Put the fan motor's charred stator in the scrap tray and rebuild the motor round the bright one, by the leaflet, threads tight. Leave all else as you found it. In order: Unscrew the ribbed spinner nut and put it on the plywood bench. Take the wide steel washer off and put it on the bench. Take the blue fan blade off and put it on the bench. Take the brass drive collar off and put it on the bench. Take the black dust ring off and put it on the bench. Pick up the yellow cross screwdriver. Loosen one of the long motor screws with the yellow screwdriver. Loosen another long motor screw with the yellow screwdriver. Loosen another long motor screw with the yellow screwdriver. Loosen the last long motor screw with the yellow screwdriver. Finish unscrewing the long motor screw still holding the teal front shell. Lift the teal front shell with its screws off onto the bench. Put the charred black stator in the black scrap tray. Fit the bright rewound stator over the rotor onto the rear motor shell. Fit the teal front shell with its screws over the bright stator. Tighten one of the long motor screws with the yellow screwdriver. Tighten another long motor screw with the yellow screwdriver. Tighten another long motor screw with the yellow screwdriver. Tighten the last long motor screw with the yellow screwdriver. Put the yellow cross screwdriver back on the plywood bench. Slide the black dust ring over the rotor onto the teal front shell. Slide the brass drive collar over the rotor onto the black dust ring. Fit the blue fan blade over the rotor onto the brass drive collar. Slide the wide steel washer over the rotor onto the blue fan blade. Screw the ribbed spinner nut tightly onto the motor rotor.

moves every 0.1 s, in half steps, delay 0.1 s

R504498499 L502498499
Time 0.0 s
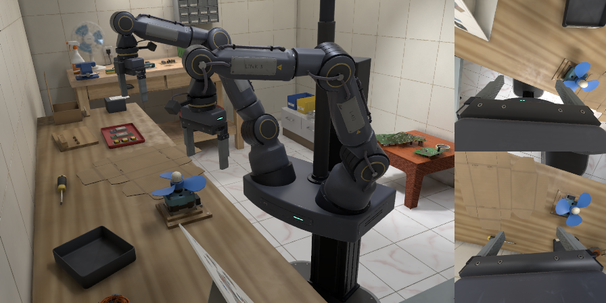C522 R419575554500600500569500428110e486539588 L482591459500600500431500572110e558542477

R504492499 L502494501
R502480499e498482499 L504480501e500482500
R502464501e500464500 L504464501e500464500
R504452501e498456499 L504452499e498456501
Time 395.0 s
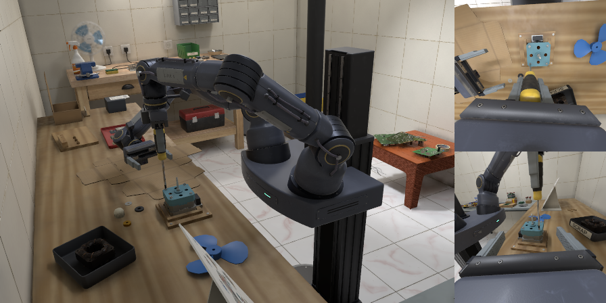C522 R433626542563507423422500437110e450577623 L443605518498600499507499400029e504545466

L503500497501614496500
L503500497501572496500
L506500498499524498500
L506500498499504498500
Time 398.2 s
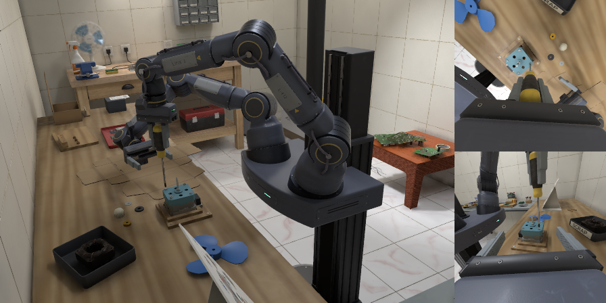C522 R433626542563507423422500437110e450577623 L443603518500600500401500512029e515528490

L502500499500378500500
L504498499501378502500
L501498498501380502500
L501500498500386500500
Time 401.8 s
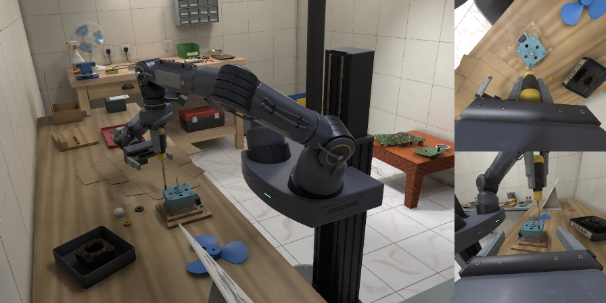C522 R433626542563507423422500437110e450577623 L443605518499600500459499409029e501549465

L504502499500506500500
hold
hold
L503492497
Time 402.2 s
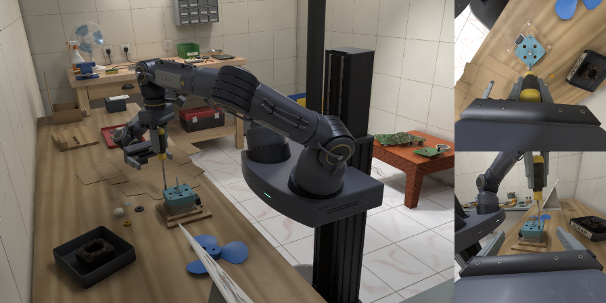C522 R433626542563507423422500437110e450577623 L443605518499600500455499411029e501549464

L503482497501492498500
L503482497500452500500
L504492499500408500500
L504496499500388500500e509482510
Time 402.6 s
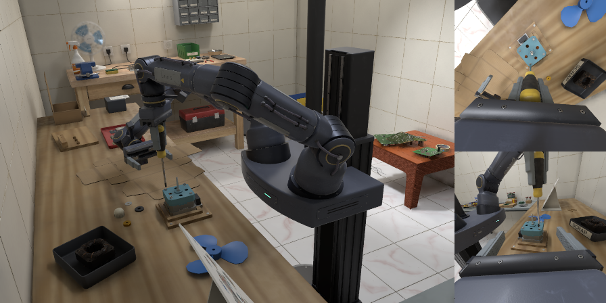C522 R433626542563507423422500437110e450577623 L443603517500600500488500401029e503547466

L501498498500384500500
L503498497500382500500
L504498499500384500500
L504498499500382500500e510482514
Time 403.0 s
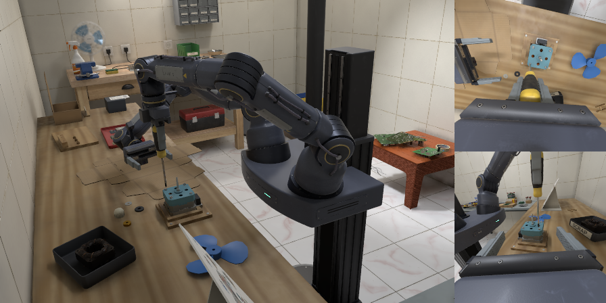C522 R433626542563507423422500437110e450577623 L443603517500600500567500426029e505542469

L504498499500382500500
L504500499498382501500
L504498499498382501500
L504498499500382500500
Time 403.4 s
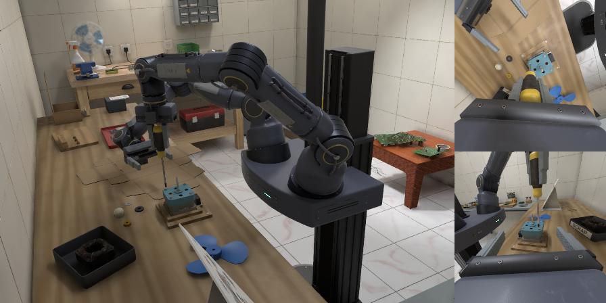C522 R433626542563507423422500437110e450577623 L444603517500600499600500504029e508538473

L504498499501382502500e508488514
L504498501500384500500
L504500501500384500500
L502498501500382500500
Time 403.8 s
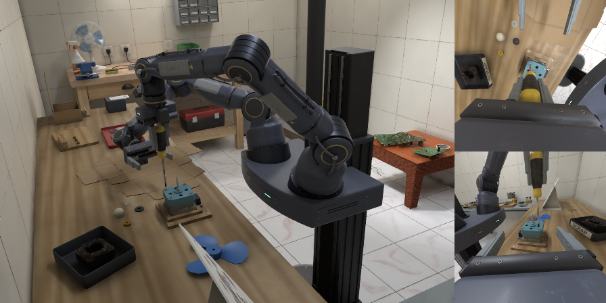C522 R433626542563507423422500437110e450577623 L444603518500600500560500580029e510534477

L502498499500384500500
L502498499501382502500
L502500499501384502500
L502498499500382500500
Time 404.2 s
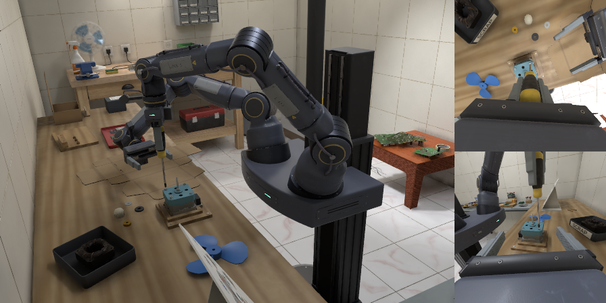C522 R433626542563507423422500437110e450577623 L444604518500600500479500598029e512531482

L502498499500384500500
L502498499500382500500e506492521
L502500499501390502500
L502508499501432502500
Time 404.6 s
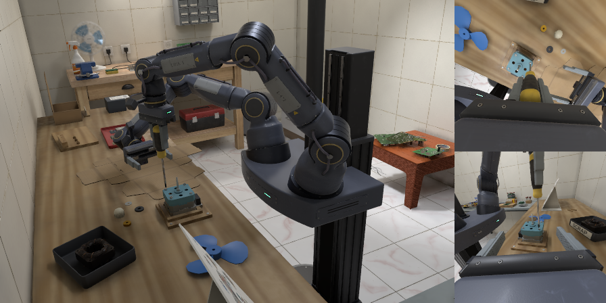C522 R433626542563507423422500437110e450577623 L443604518500600500412500548029e514529487

L502514499500484500500
L503510497500544500500
L504502499500592500500
L504502499500616500500
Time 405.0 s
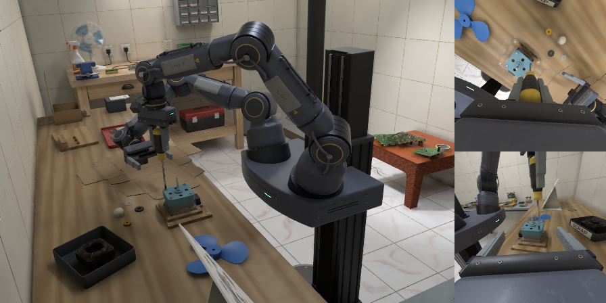C522 R433626542563507423422500437110e450577623 L443605518500600499425500567029e513529486

L504502499502620499500
L503502497502618499500
L504502499502620499500e486520469
L504502499500618500500
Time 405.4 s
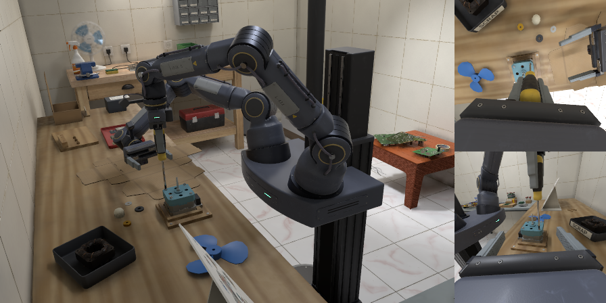C522 R433626542563507423422500437110e450577623 L444605518500600500503500600029e511532480

L504502499500614500500
L502502499502570499500
L502502499502528499500
hold
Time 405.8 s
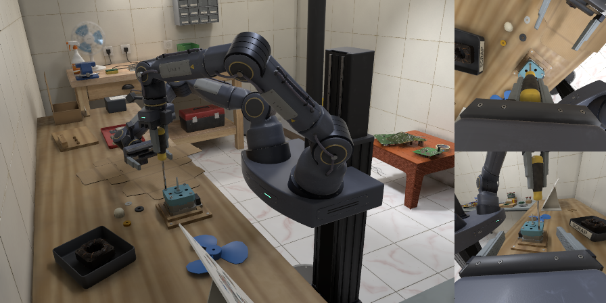C522 R433626542563507423422500437110e450577623 L444605517500600499554501584029e510534477

hold
L504502499502544499500
L504502499502588499500
L502502499502606499500
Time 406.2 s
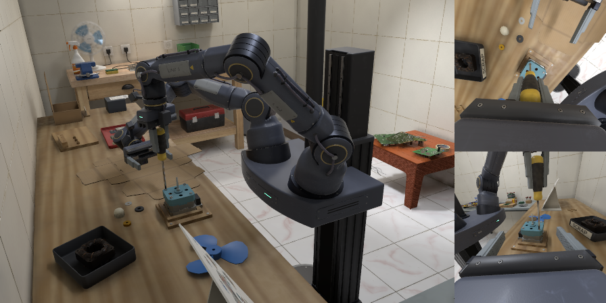C522 R433626542563507423422500437110e450577623 L444605517500600499577501564029e509535476

L502502499502608499500e483524475
L502502499502610499500
L502502499502608499500
L502502499502610499500
